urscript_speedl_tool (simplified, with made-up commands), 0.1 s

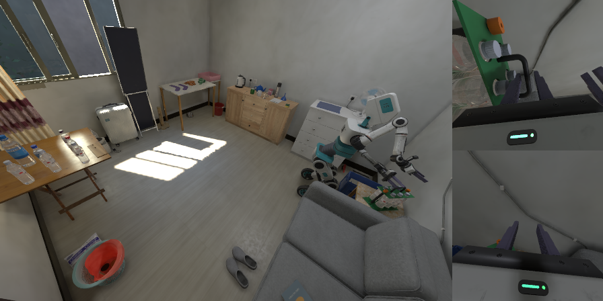R 1702 829 813, 81 38 -46, -49 0 -87, 50. L 1734 1028 869, 10 5 -99, 1 -100 -5, 36. Base. Camera 1783, 5 63 77, 100 -8 0

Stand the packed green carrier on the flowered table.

right: speedl(in_tool([0.000, 0.000, 0.000, 0.00, 0.00, 0.00]), a=5)
right: rq_move(155)
left: speedl(in_tool([-0.001, 0.008, -0.181, 0.02, 0.03, 0.00]), a=5)
left: rq_move(183)
set_base([0.000, 0.000, 0.00])
